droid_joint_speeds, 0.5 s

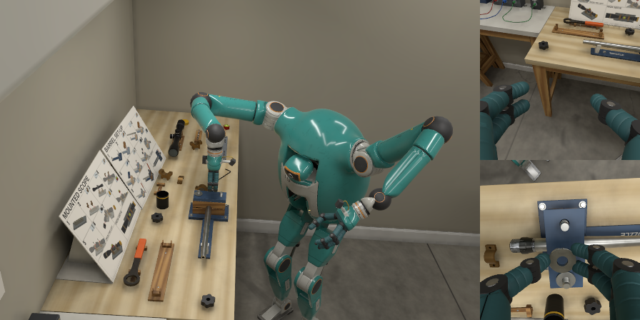R joints 99 68 -69 111 99 -91 20, 450 -183 133, 0 0 -100, 70 71 0, 23, tips 0 -19 145, 12 21 146, -12 21 146. L joints 23 140 -34 130 -123 -18 -37, 449 323 202, 68 -47 -57, -58 -82 -2, 71, tips 0 45 145, 12 -44 147, -12 -44 146. Torso joints 451. Base. Camera 1549 980 1186, -63 -59 -50, -71 70 7

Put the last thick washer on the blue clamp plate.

[0.00, -0.03, 0.00, 0.00, -0.01, 0.00, 0.03, 0.93, 0.000, 0.000, 0.000, 0.000, 0.000, 0.000, 0.000, 0.000, 0.000, 0.00, 0.00, 0.00, 0.00, 0.00, 0.00, 0.00, 0.43, 0.000, 0.000, 0.000, 0.000, 0.000, 0.000, 0.000, 0.000, 0.000, 0.000, 0.000, 0.000, 0.000]
